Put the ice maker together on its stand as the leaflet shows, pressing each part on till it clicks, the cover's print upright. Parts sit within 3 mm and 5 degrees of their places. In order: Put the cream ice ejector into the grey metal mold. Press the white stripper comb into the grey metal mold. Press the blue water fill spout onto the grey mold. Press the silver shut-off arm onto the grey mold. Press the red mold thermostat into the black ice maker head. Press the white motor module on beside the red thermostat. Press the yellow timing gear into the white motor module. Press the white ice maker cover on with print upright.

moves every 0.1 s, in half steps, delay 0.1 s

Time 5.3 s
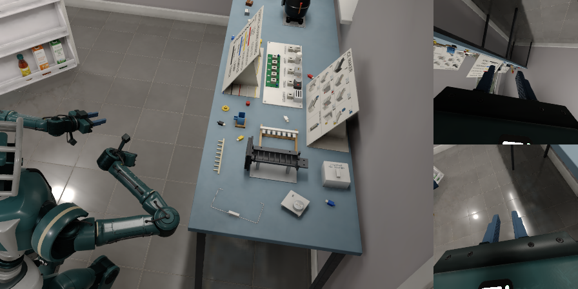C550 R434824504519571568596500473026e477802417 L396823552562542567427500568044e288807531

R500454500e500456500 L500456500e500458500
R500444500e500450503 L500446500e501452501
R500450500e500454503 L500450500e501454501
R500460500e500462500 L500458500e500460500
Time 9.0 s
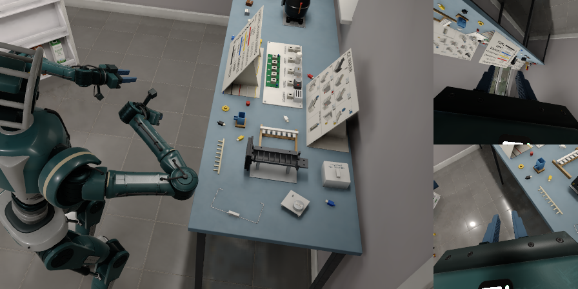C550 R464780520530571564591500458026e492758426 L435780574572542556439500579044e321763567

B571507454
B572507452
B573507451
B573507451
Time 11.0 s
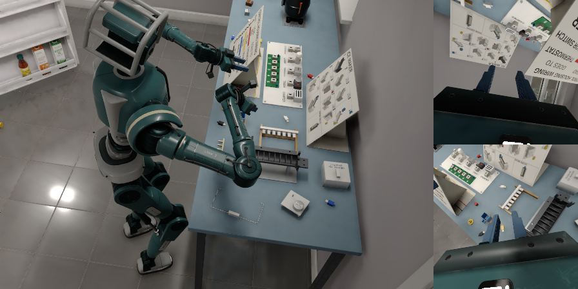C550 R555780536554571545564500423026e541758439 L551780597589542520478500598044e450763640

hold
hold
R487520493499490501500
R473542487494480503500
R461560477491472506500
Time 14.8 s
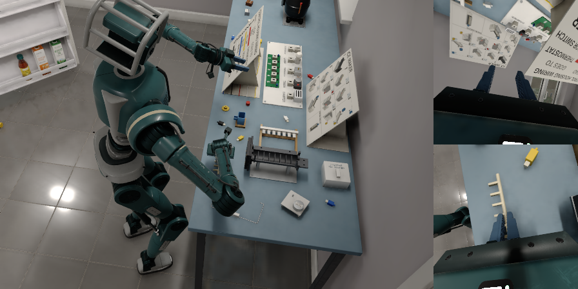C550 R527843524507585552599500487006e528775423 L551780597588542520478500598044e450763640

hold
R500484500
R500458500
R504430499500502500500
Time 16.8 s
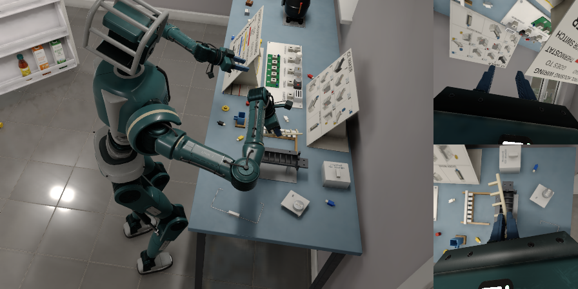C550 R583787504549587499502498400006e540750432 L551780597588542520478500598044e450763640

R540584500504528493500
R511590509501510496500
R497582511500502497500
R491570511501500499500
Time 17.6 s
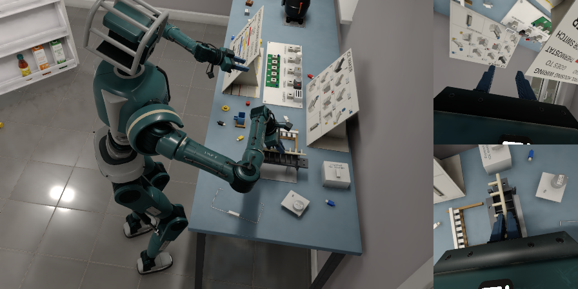C550 R587812506552585493487500401006e540761437 L551780597588542520478500598044e450763640

hold
hold
R490514504501500501500
R482526507503500500500
R482528507
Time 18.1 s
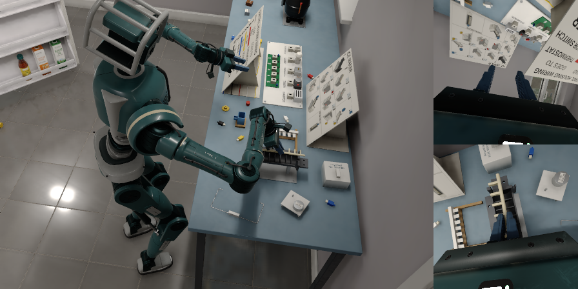C550 R585814506552585494487501401006e540762437 L551780597588542520478500598044e450763640

R486522506503498500500
R490520504
R496518501
R500514500
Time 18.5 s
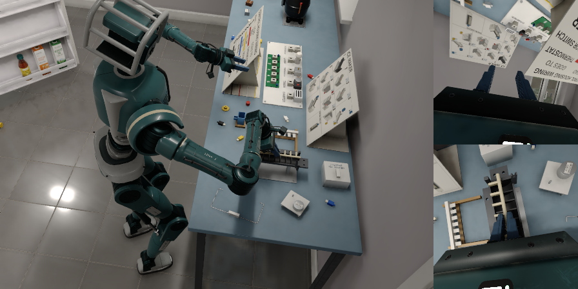C550 R583819507552585495488502401006e539764436 L551780597588542520478500598044e450763640

R500512500
R499512501
R499512501
R500510500
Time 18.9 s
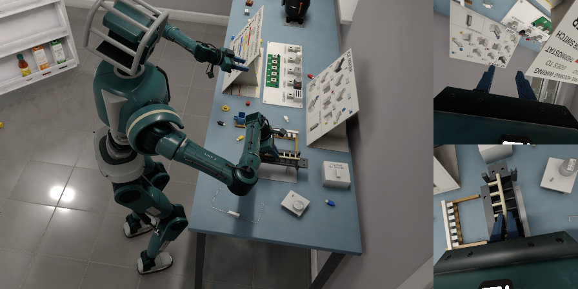C550 R583821507552585495488502401006e539765437 L551780597588542520478500598044e450763640

R499508499
R500506500
R500506500
R499508501
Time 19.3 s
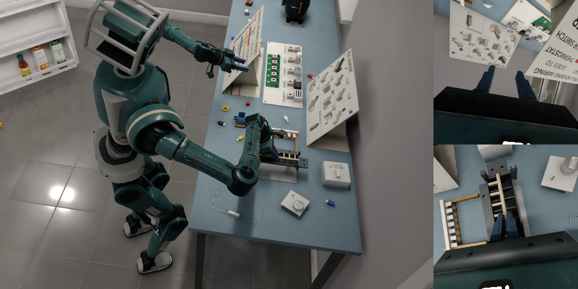C550 R583822507552585495488502401006e539766437 L551779597589542520478500598044e450763640

R499510501
Re503496503
hold
hold
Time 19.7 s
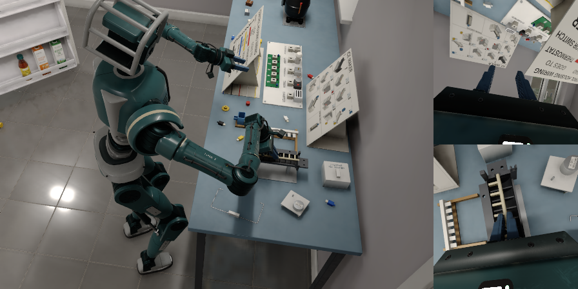C550 R583822507553585495488502401006e539765437 L551780597589542520478500598044e450763640

hold
R499506501500500503518
R499502501
R501496501
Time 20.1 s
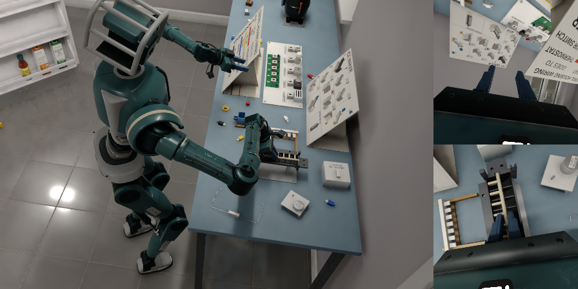C550 R583823507552585495488501401020e539765437 L551780597588542520478500598044e450763640

R500488500
R500470500
R501448504
R504436524
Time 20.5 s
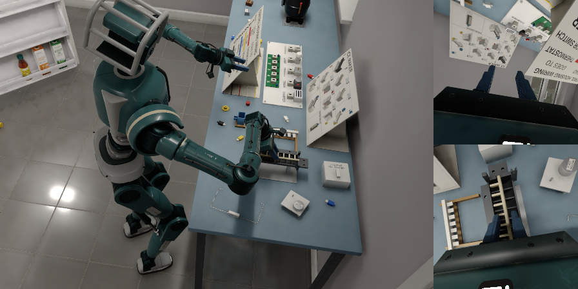C550 R583817508552585495488502401024e540763437 L551780597589542520478500598044e450763640

R508440551
R514462579500500503500
R518484598
R519500605499500501500
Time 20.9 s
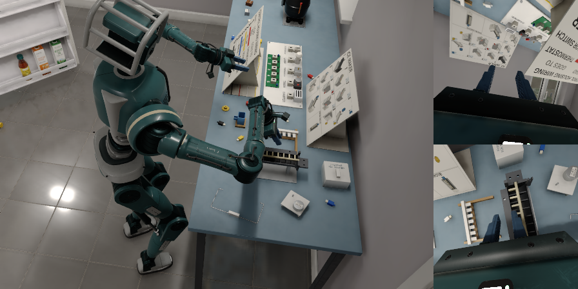C550 R586809522551586495488501401024e544761451 L551780597588542520478500598044e450763640

R518508606499500501500
R518516601
R516522593501500501500
R515526581
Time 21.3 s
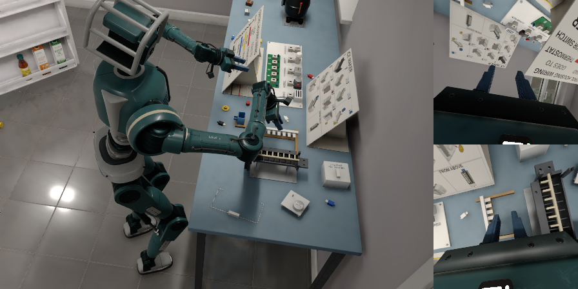C550 R589811543549587494487500401024e544762473 L551780597588542520478500598044e450763640

R511528568500500500500
R510532552500500500500
R507534541
R507536527500500500500
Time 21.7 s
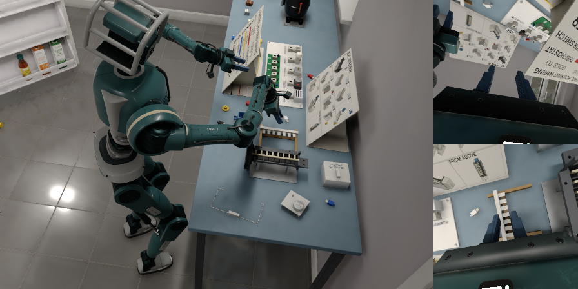C550 R591817554548587494487500401024e541763485 L551780597588542520478500598044e450763640

R504536516
R501524507
R500508503
hold
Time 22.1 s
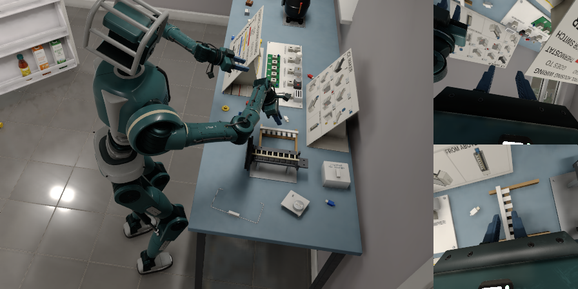C550 R591823557548587494487500401024e538766491 L551780597589542520478500598044e450763640

hold
R504514499500500500538
R507528499
R510536499
R510534499
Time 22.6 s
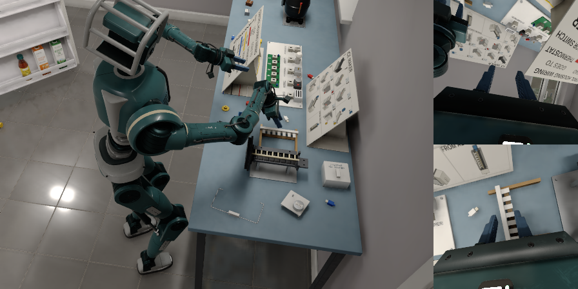C550 R593827557548587494487500401045e537768492 L551780597588542520478500598044e450763640

R508534500
R506536500
R504536499
R503534500
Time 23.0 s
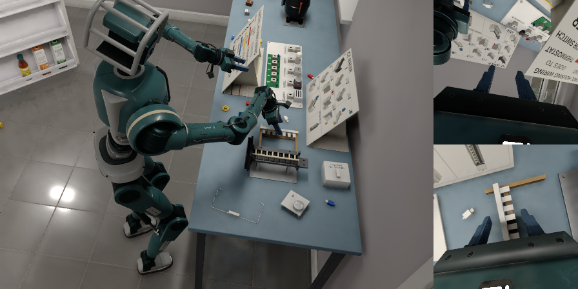C550 R594835557548587493487500401062e535771494 L551780597588542520478500598044e450763640

R501530501
R500526500
R500514500
R500506500
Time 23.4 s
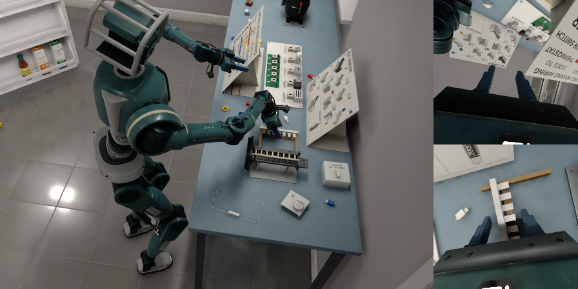C550 R594840557548587493487500401062e534773496 L551780597588542520478500598044e450763640

hold
hold
R500500500501500501460
R500500500501500501460
R500500500500500500460
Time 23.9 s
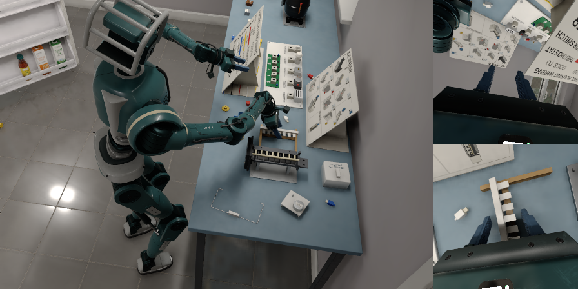C550 R594840557548588494487500401054e534773496 L551780597589542520478500598044e450763640

R500500500500500500460
R500500500500500500460
hold
R500496500
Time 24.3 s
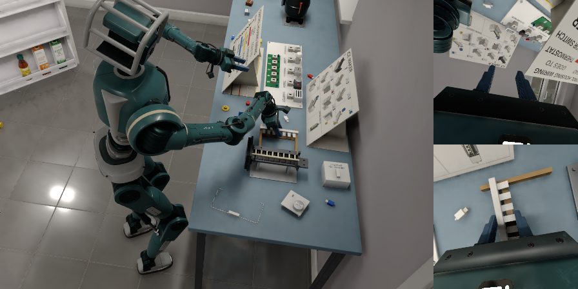C550 R594840557548588494487500401037e534773496 L551780597588542520478500598044e450763640

R500470500
R500440497e523470480
R502416487e531458466
R503406475
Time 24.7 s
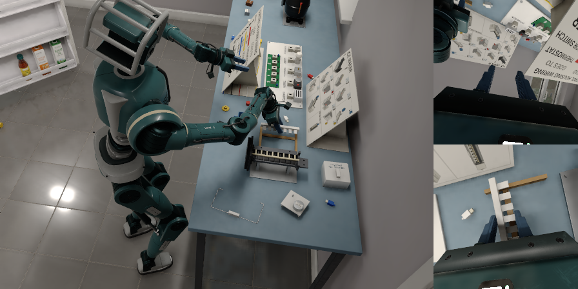C550 R594830556548587494487500401037e538768492 L551780597589542520478500598044e450763640

R505406453
R508412431
R508426411
R506436401
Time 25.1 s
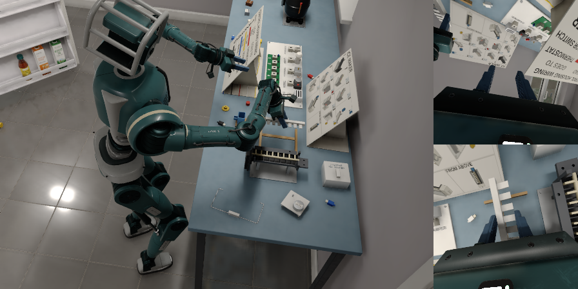C550 R596811543548587494487501401037e544761475 L551780597589542520478500598044e450763640

R499452394
R492462392500500503500
R480478397
R468492408
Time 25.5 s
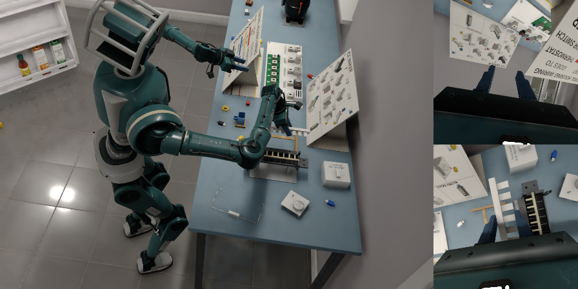C550 R594803522548588495488501401037e545758453 L551780597589542520478500598044e450763640

R457514439
R449530471
R459542495e494510486
R477540503e499508501
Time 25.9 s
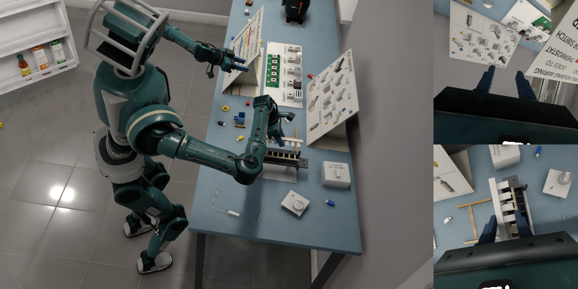C550 R585808513548588494488501401037e542760443 L551780597589542520478500598044e450763640

R490524504e499512504
R496510501e499508501
hold
hold
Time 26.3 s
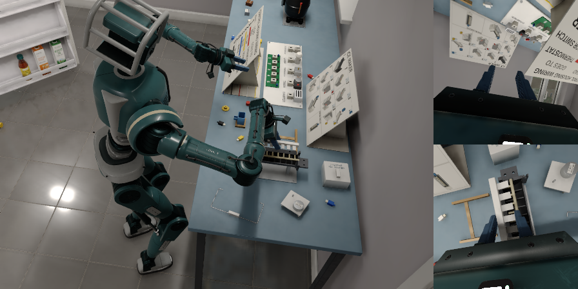C550 R583811514547588494487500401037e542761443 L551780597588542520478500598044e450763640

R501512501
R501522501
R500526500
R500520500
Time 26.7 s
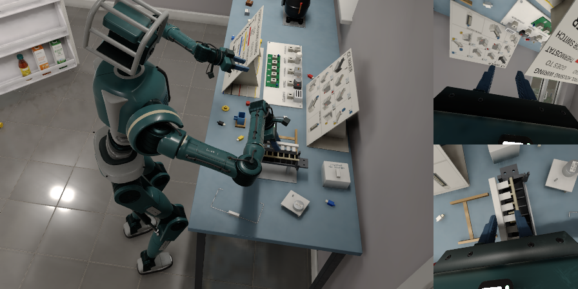C550 R584814514547588494487500401037e542763444 L551780597588542520478500598044e450763640

R500518500
R500516500
R500514500
R500512500
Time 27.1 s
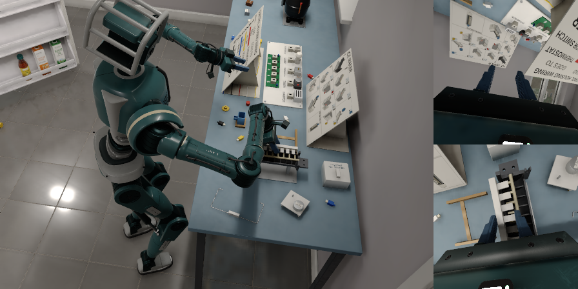C550 R584818514547588494487500401037e542764444 L551780597588542520478500598044e450763640

R500510500
R500510500
R500508500
R500506500
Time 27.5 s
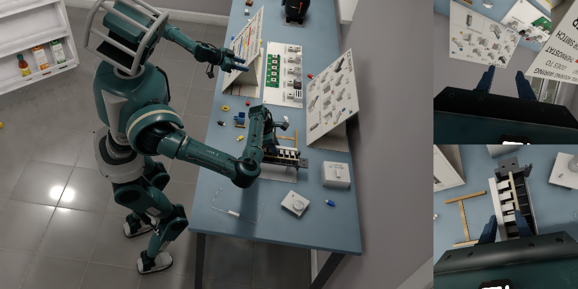C550 R584820514547588494487500401037e541765444 L551780597588542520478500598044e450763640

R500504500
R500506500
R500506500
R500508500
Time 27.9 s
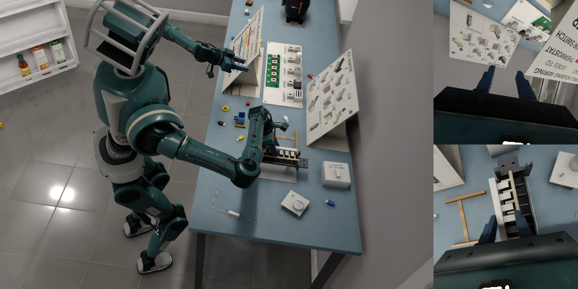C550 R584821514548588494487500401037e541765444 L551779597589542520478500598044e450763640

hold
hold
R500504500501500501531 L494514514499502507500
R500500500 L484530530497504517500
R500498500 L476540544496504524500
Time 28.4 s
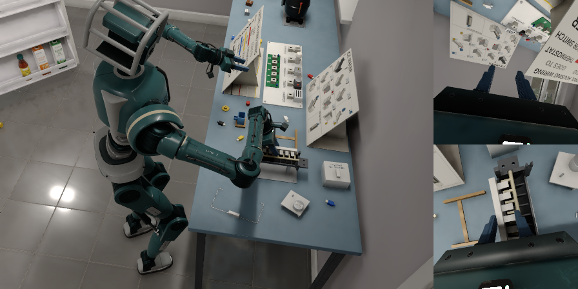C550 R584821514548588494487500401039e541765444 L550780598588544519479500598044e449763641

R499490501 L471544548496504527500
R494470500 L469548551496506530500
R490448504 L469550554494506531500
R477438522499500501500 L470546552496504530500
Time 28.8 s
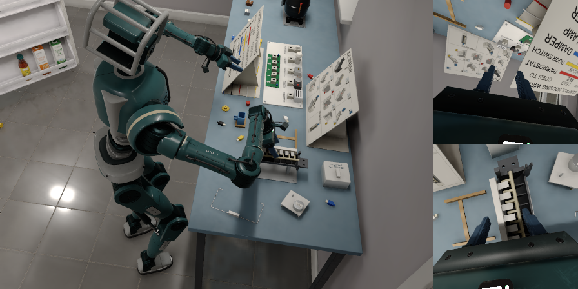C550 R583817514547588495487501401068e542763444 L544791609577562514483499598044e439758644

R464440546499500504500 L471544548496504527500
R456456572500500506500 L474542539496504524500
R450474586500500506500 L479538535496504521500
R447490594500500506500 L483532528498504518500
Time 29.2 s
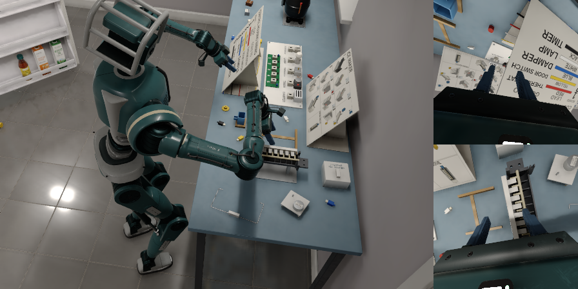C550 R575806525545589494488500401068e544761456 L538800618564576510486499599044e435757645

R448496596500500506500 L487526521498502516500
R448502596501500507500 L493516510
R448508596e489500592 L497506503
R448514596501500504500
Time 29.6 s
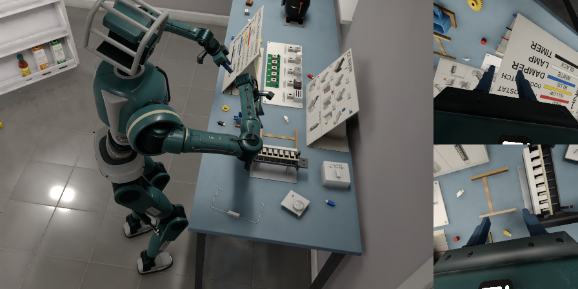C550 R564806545541591495487500401068e544761476 L536805622558581508488499599044e434757645

R450516594501498504500
R453522586500498506500
R458528577501500504500
R466532565501500504500
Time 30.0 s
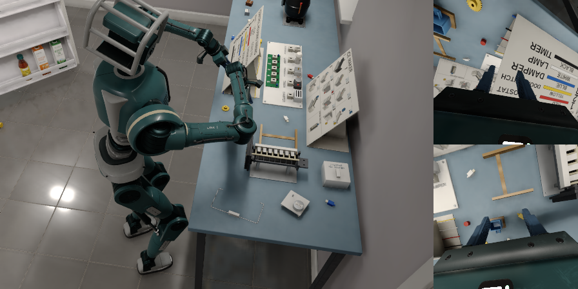C550 R554810564537593495488499401068e538763494 L536805622558581508487499599044e434757645

R473536552
R481538535503500503500
R489536520
R496522507501500501500
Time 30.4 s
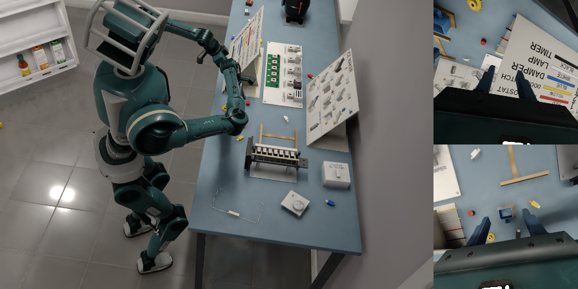C550 R549816573535593495488500401068e534765501 L536805622558581508487499599044e434757645

R499508501
hold
R500500500
R500504500
R504522499
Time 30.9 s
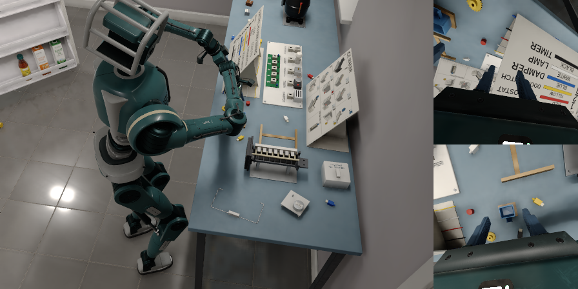C550 R549819574535594496488500401068e533767502 L536805622558581508487499599044e434757645

R510540499
R510552499
R507552499
R504546499
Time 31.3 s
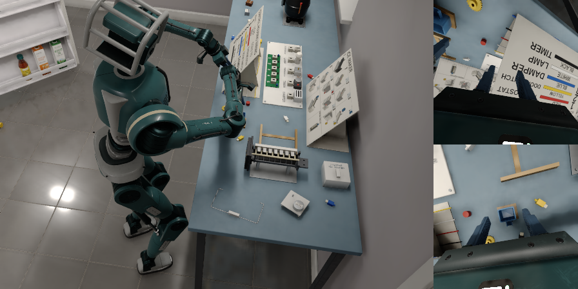C550 R550828574535594495487500401068e531771502 L536805622558581508487499599044e434757645

R503538500
R501530501
R500522500
R500512500
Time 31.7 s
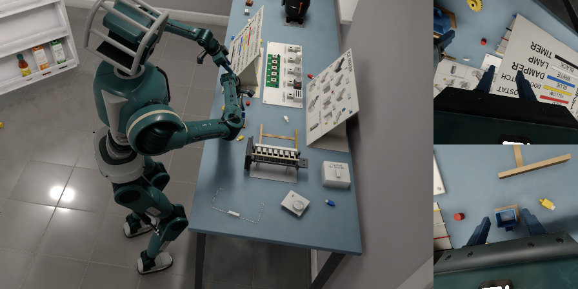C550 R551835574535594495487500401068e530774502 L536805622558581508487499599044e434757645

R500504500
hold
hold
R500500500500500500460
R500500500500500500460
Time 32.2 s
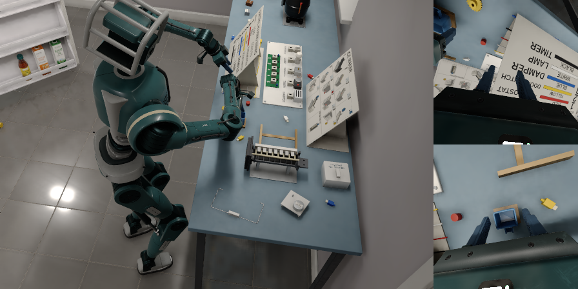C550 R551836574535594496488500401068e530774502 L536805622558581508487499599044e434757645

R500500500500500500460
R500500500500500500460
R500500500500500500460
R500498500500500500490
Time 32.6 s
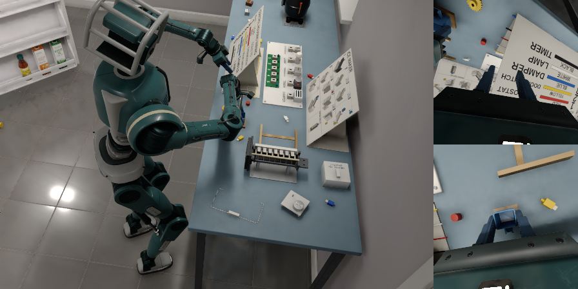C550 R551836574535594496488500401042e530774502 L536805622558581508487499599044e434757645

R500484500500500500490
R500458500500500500490
R506434492
R517422477
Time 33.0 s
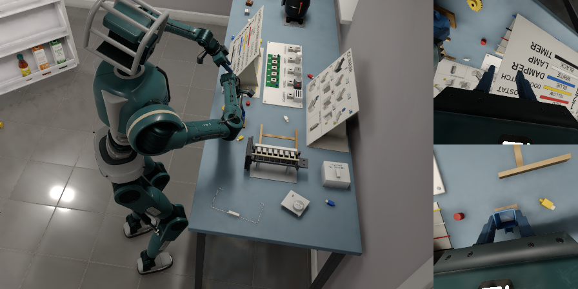C550 R551830574535594496488500401041e532771501 L536805622558581508487499599044e434757645

R531420458e537460458
R543426441e540462444
R551434430e539466434
R556440425
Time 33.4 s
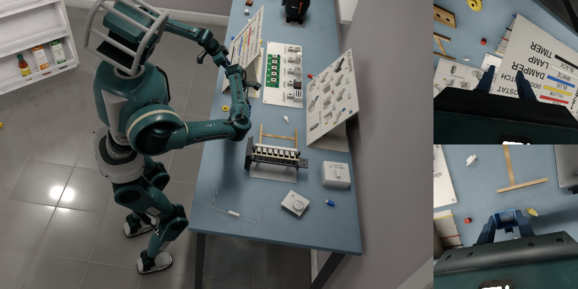C550 R558814564535594496488500401041e540764489 L536805622558581508488499599044e434757645

R559446423499500501500
R560454421
R561460417
R563464416
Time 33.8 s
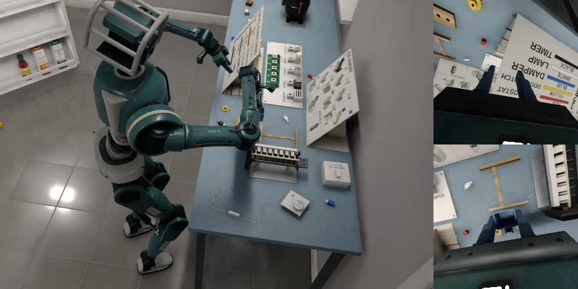C550 R570804548535594496488500401041e545759474 L536805622558581508488499599044e434757645

R564468414
R564474414
R566480413
R564488414
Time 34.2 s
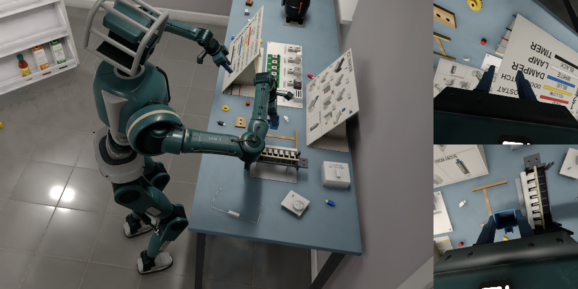C550 R584797530535594496488500401041e546756459 L536805622558581508488499599044e434757645

R563496418501500501500
R560502421
R553514431
R544522442
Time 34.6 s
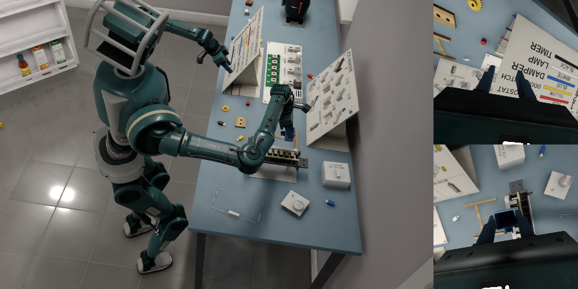C550 R596797513534594497488501401041e544756447 L536805622558581508488499599044e434757645

R533530456
R521534470
R511528486
R504516496
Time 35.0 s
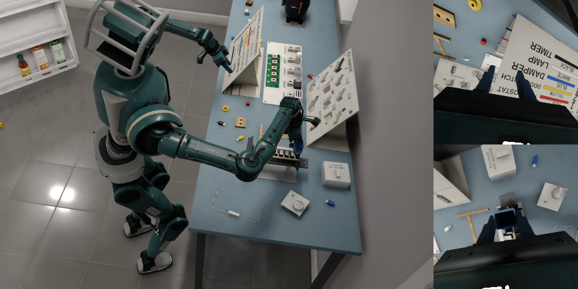C550 R603803505534594496488501401041e543758444 L536805622558581508487499599044e434757645

R501504499
hold
hold
R523506497
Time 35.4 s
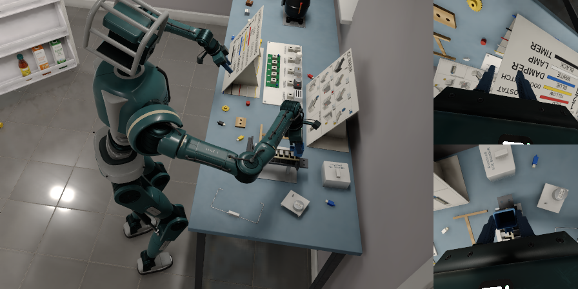C550 R603804504534594496488501401041e543758444 L536805622558581508487499599044e434757645

R547516496e506496523
R550530496499500499500
R537536497
R518538499 L500500500
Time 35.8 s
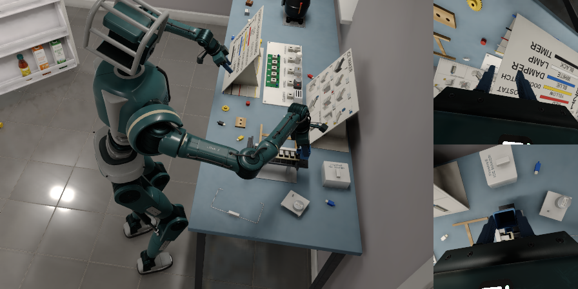C550 R612810504534594496488500401041e544759449 L536805622558581508487499599044e434757645

R507532499
R500526500
R500518500
R500514500
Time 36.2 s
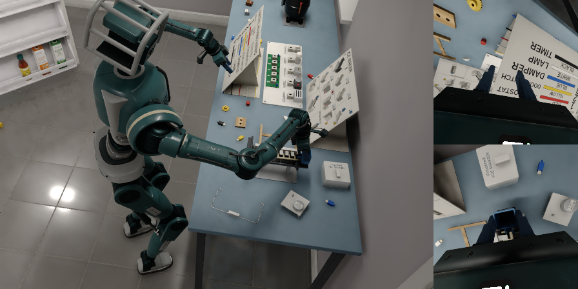C550 R612815503535594496488500401041e544761449 L536805622558581508487499599044e434757645

R500510500
R500510500
R500510500
R500510500
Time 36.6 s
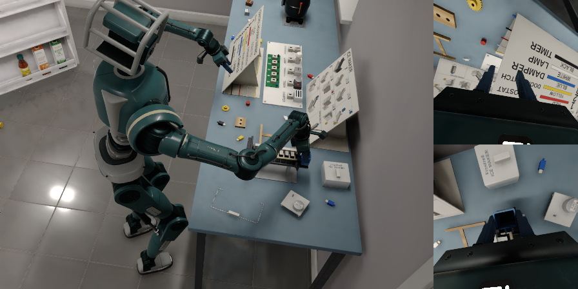C550 R613818503535594496488500401041e543762450 L536805622558581508487499599044e434757645

R500508500
R499506501
R500506500
R500508500
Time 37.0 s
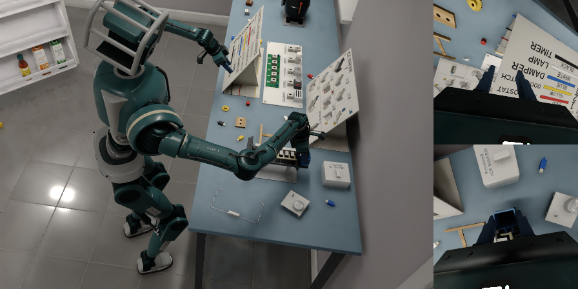C550 R613819503535593495488500401041e543763450 L536805622558581508487499599044e434757645

R500510500
hold
hold
R499504501500500503519
R499500501
